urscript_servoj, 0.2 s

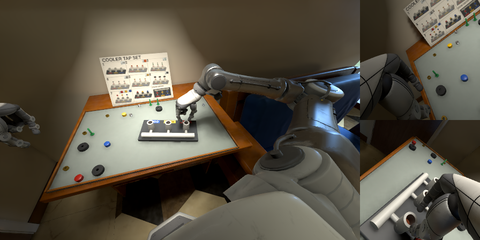R joints 34 82 -26 134 102 -62 -18, 481 -269 98, 0 0 -100, 30 96 0, 14, tips 15 29 134, 16 72 135, 7 47 78, -11 44 71. L joints 85 87 -63 120 -95 67 -137, 528 238 226, 0 0 -100, -97 26 0, 17, tips 15 -27 134, 17 -75 136, 7 -47 80, -11 -44 71. Torso joints 625. Base. Camera 125 -40 507, 62 -35 -70, -49 -87 0
servoj([0.5900, 1.4325, -0.4545, 2.3325, 1.7796, -1.0747, -0.3080]) # right
rq_move(221) # right
set_thumb([0.015, 0.029, 0.134]) # right
set_index([0.016, 0.072, 0.135]) # right
set_middle([0.007, 0.047, 0.078]) # right
set_ring([-0.011, 0.044, 0.071]) # right
servoj([1.4758, 1.5104, -1.1057, 2.0939, -1.6505, 1.1735, -2.3933]) # left
rq_move(213) # left
set_thumb([0.015, -0.027, 0.134]) # left
set_index([0.017, -0.075, 0.136]) # left
set_middle([0.007, -0.047, 0.080]) # left
set_ring([-0.011, -0.044, 0.071]) # left
set_torso([0.625])
set_base([0.000, 0.000, 0.0000])

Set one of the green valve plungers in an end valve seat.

servoj([0.6624, 1.3763, -0.5004, 2.2803, 1.6823, -1.0941, -0.1629]) # right
rq_move(229) # right
set_thumb([0.016, 0.032, 0.134]) # right
set_index([0.016, 0.070, 0.135]) # right
set_middle([0.007, 0.047, 0.080]) # right
servoj([1.4753, 1.5094, -1.1062, 2.0921, -1.6505, 1.1731, -2.3944]) # left
set_index([0.017, -0.074, 0.136]) # left
set_base([0.000, 0.000, -0.0006])
